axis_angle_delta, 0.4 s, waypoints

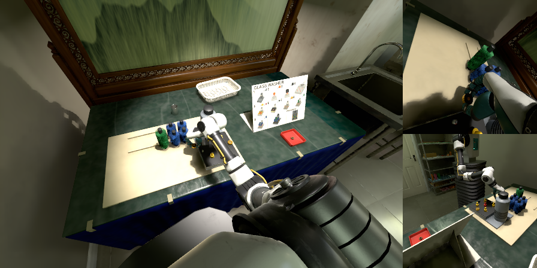R 490 -263 93, 1 0 -100, 75 66 0, 19, tips 15 29 124, 24 63 125, 6 63 125, -10 43 56, -22 42 51. Base. Head -32 49. Camera 64 -45 745, 55 -34 -76, -52 -85 0

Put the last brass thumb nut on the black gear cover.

position: -1.8 -1.8 0.6; rotation: 0.00 0.02 1.00 18.1; gripper: 0.5; thumb: 0.0 1.6 -0.5; index: -0.1 -0.8 -0.2; middle: 0.0 -1.0 -0.4; ring: 0.0 0.0 0.0; little: 0.0 0.0 0.0
base: 0.0 0.0 0.0
head: 0.1 0.0
